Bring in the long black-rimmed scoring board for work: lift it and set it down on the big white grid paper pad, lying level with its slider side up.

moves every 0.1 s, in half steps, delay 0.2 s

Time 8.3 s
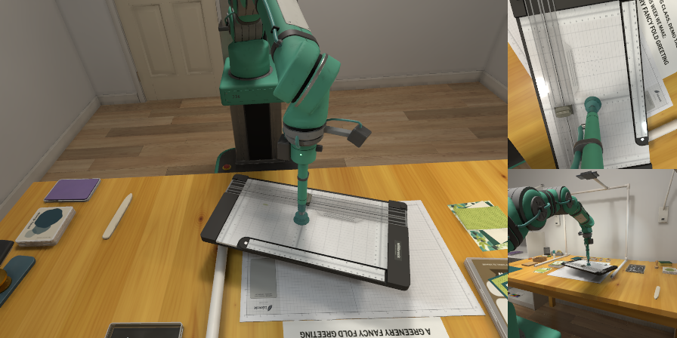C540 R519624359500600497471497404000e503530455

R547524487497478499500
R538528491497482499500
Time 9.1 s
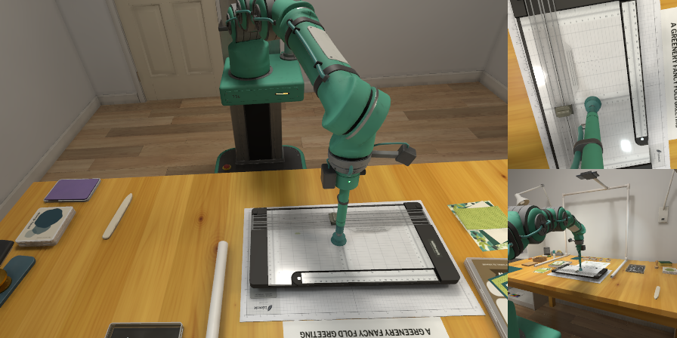C540 R536637355501600496498496400000e512546450

R499502498
hold
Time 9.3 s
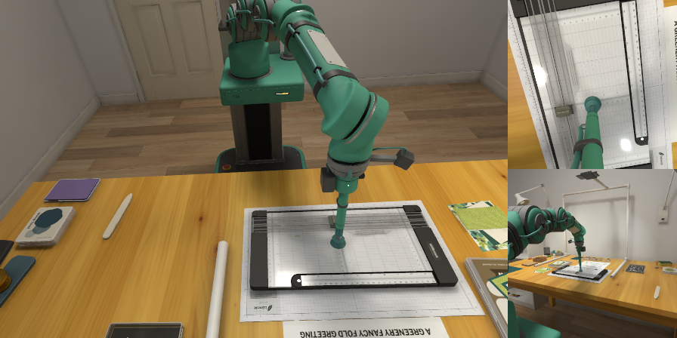C540 R536639355501600496498496400000e512547450

R500502500
hold
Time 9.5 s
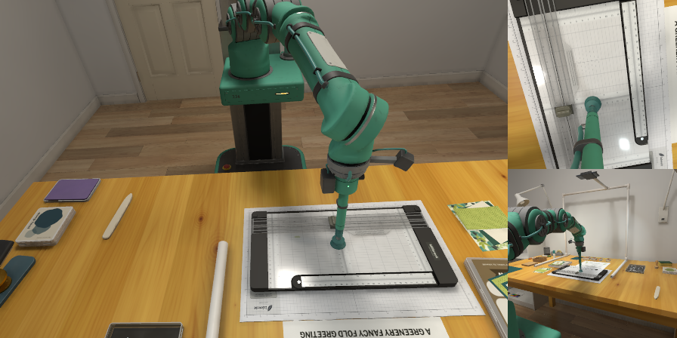C540 R536639355501600496499496400000e512547450

R500506500500498500530
R500504500
R500500500
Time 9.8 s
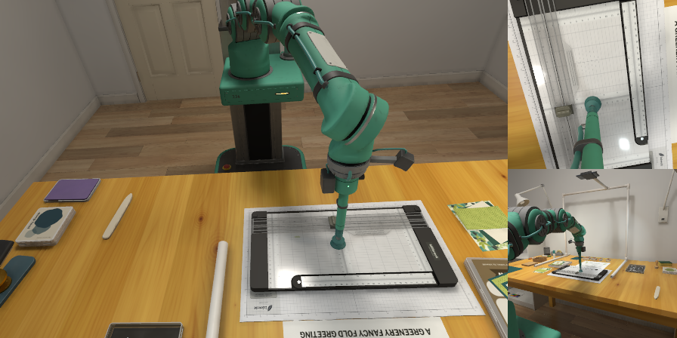C540 R536639355501600496499496400000e512547450

R500496500
R498486501500500500500
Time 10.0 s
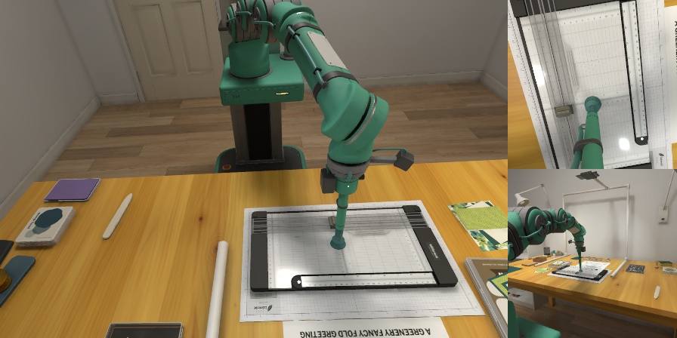C540 R536639355501600496499496400040e512547450

R498468505
R496450511
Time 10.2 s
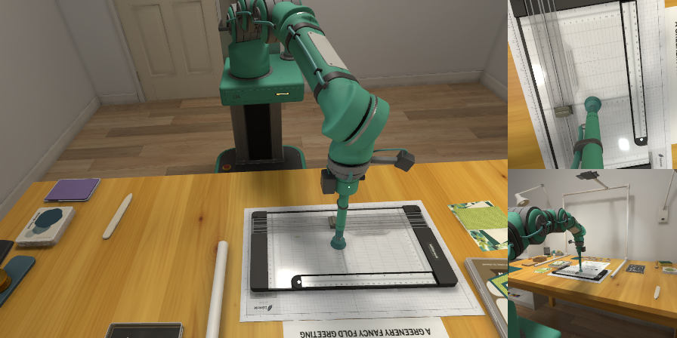C540 R536638355501600497499497400040e512547450

R494426520
R491412533
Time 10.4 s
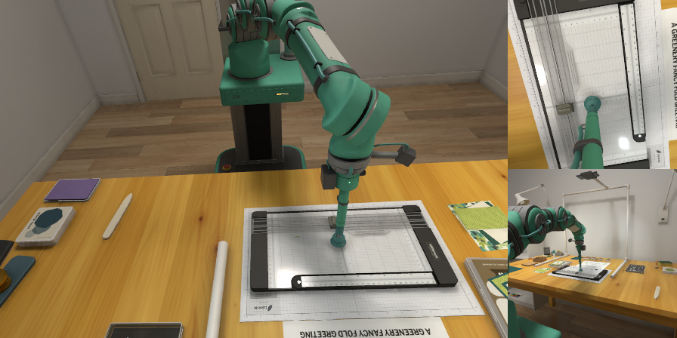C540 R536635355501600496499496400040e512545450

R489412543
R487424548
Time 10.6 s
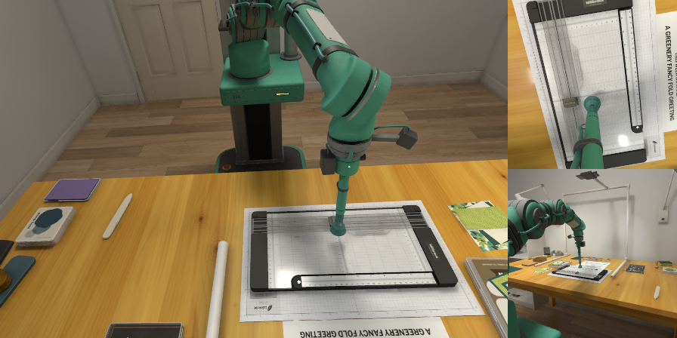C540 R535626357501600496499496400040e511539452

R487432552
R485436558
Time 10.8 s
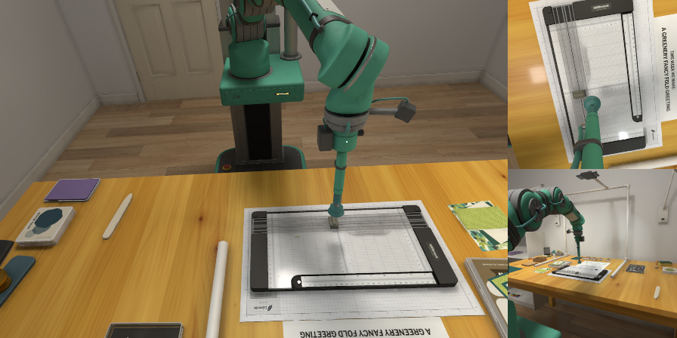C540 R534617362501600496499496400040e510529457

R485448553
R487464539
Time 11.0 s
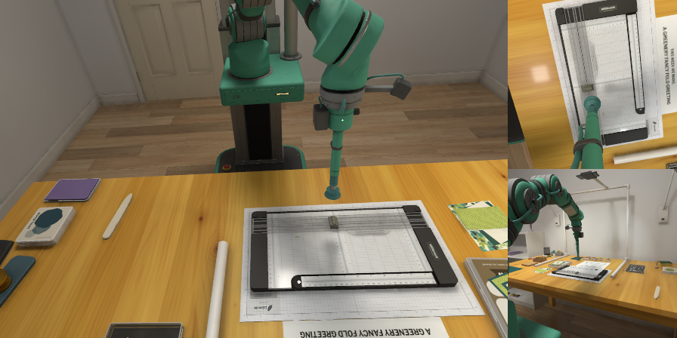C540 R533611368501600496499496400040e509519462

R493482523
R498492510
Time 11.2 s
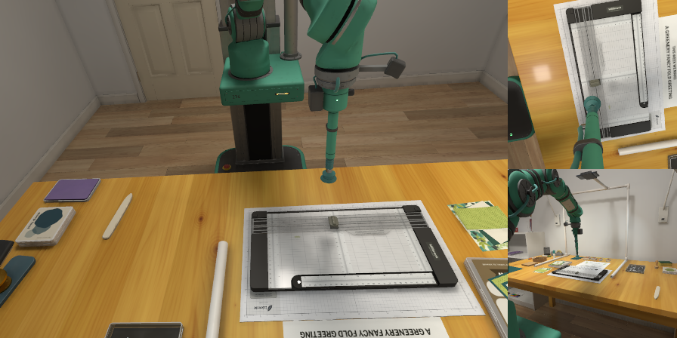C540 R531606373501600496499496400040e508512467

hold
hold
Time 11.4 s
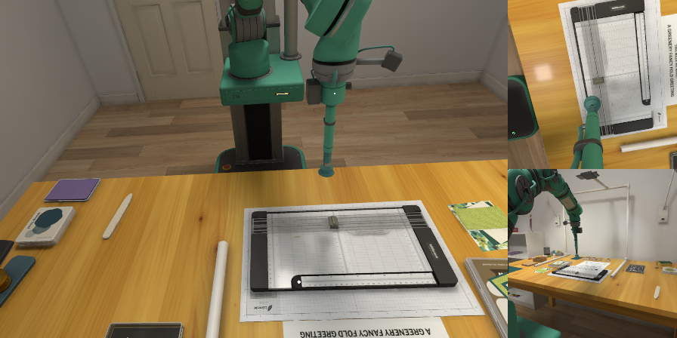C540 R531604375501600496499496400040e507509470

hold
hold
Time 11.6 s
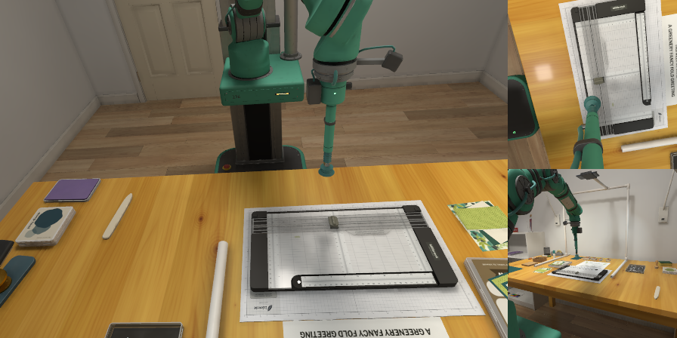C540 R531604375501600496499496400040e507509469

R497496503
R497494503
hold
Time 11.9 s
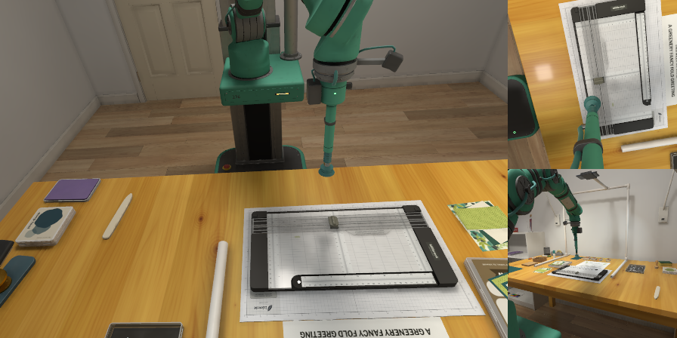C540 R531604375501600496499497400040e507509469

R499496503
hold
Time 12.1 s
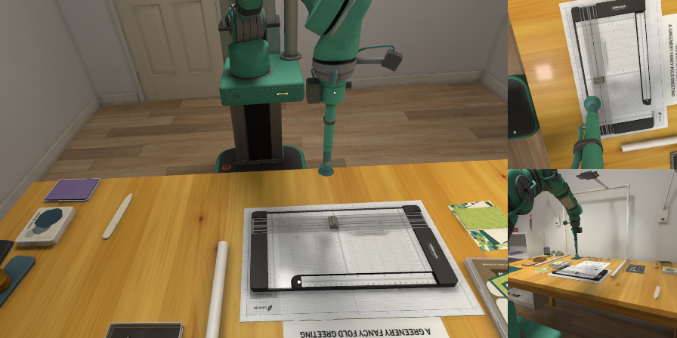C540 R531604375501600496499496400040e507509470

hold
hold
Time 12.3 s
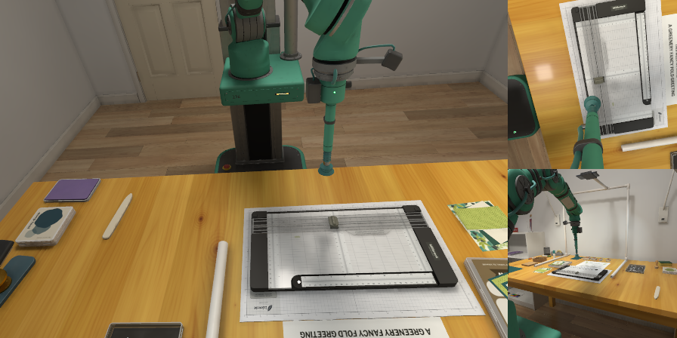C540 R531604375501600496499496400040e507509470

hold
hold
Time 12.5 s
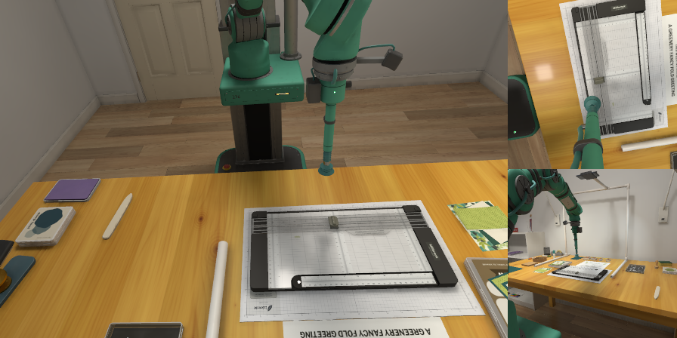C540 R531604375501600496499497400040e507509470

hold
hold
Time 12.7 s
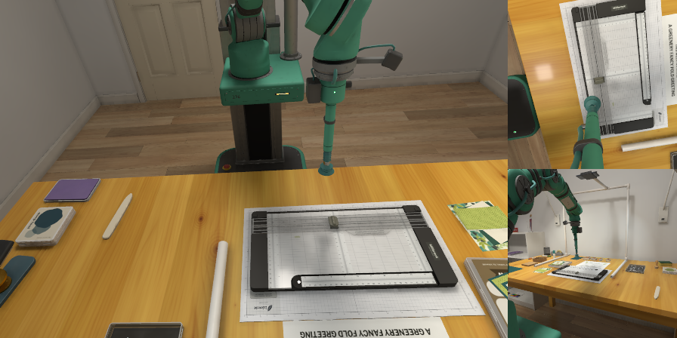C540 R531604375501600497499497400040e507509470

hold
hold
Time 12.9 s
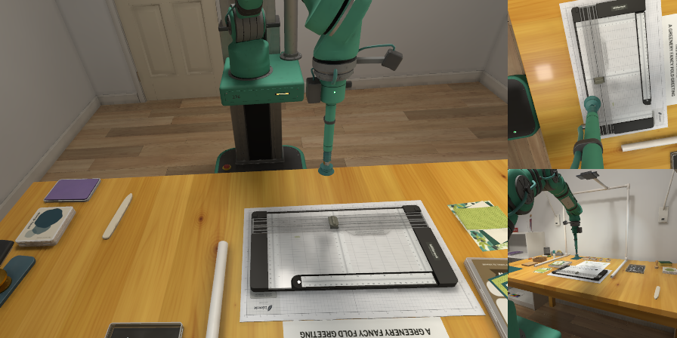C540 R531604375501600497499497400040e507509470

done
